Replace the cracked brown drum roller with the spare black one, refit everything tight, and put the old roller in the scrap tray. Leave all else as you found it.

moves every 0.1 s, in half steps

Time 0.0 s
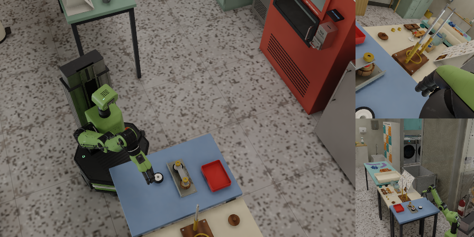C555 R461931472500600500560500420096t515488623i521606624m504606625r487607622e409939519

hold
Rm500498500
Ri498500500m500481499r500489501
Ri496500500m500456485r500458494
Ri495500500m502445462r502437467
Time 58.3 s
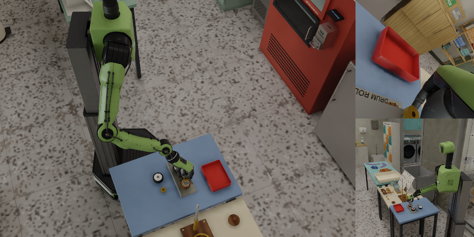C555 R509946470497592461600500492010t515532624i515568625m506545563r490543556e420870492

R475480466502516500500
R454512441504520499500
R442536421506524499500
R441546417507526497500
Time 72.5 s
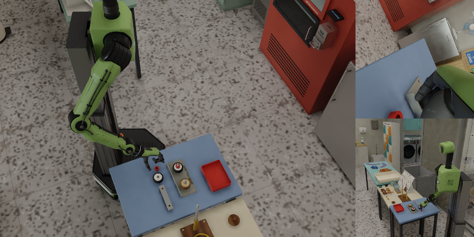C555 R472958495527588461584498554045t515506625i515588626m507544573r490540565e390860498

R516442491525522510500
R528450484520526511500
R538460476514530509500
R550474470509534506500
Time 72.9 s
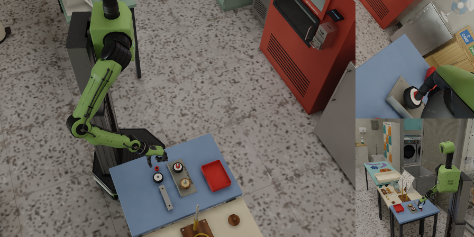C555 R476947493515595472592497538047t515504625i515589625m507544574r490540566e394852486

R557484466503536505500
R557494464500536502500
R557498466500536500500
R554500467500536500500
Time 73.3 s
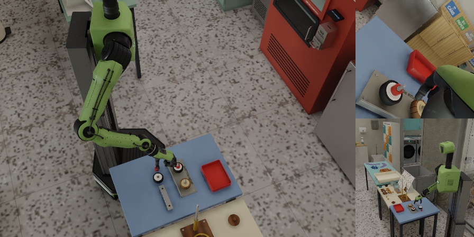C555 R488944485504596472599499510047t515504625i515589625m507544574r490540566e402856485

R554498467500536500500
R554498467502536500500
R552500469502536498500
R550498468502536498500
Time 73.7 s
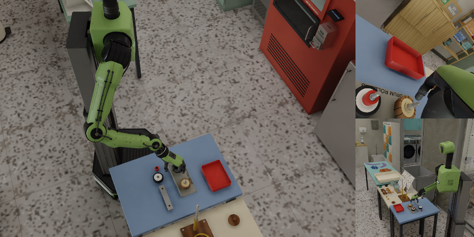C555 R498944478497596474599499484047t515504625i515589625m507544574r490540566e410863488

R548498468502536498500
R546496467502536498500
R544498469504534499500
R534506477504530499500
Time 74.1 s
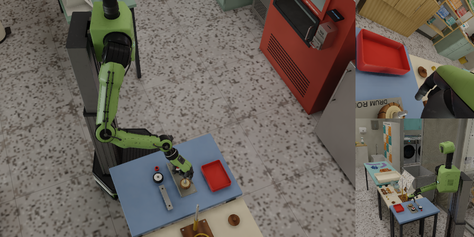C555 R506943473492597477592499462047t515504625i515589625m507544574r490540566e420869491

R522514484506524499500
R510510490504514499500
hold
hold
